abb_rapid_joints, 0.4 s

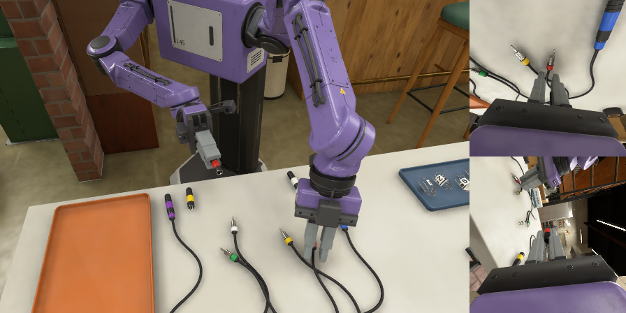R joints 75 -12 92 73 -24 36 -10, 522 341 89, 59 81 -1, 1 0 100, 12. L joints 139 18 -35 77 37 -50 -16, 560 583 26, 32 12 -94, -36 93 0, 15. Torso joints 603. Camera 898 625 524, -63 -39 -67, -54 84 1
T_ROB_R: MoveAbsJ [74.9,-11.9,91.8,72.9,-23.6,35.5,-9.9], vmax, fine, tool0;
T_ROB_R: g_MoveTo 12.2;
T_ROB_L: MoveAbsJ [139.2,17.7,-35.2,76.5,36.8,-50.2,-16.3], vmax, fine, tool0;
T_ROB_L: g_MoveTo 15.1;
Set_torso [603.4];

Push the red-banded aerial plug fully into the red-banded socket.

T_ROB_R: MoveAbsJ [74.8,-11.9,91.8,72.8,-23.6,35.5,-9.9], vmax, fine, tool0;
T_ROB_R: g_MoveTo 0.0;
T_ROB_L: MoveAbsJ [138.0,18.1,-34.6,76.4,36.6,-49.2,-16.7], vmax, fine, tool0;
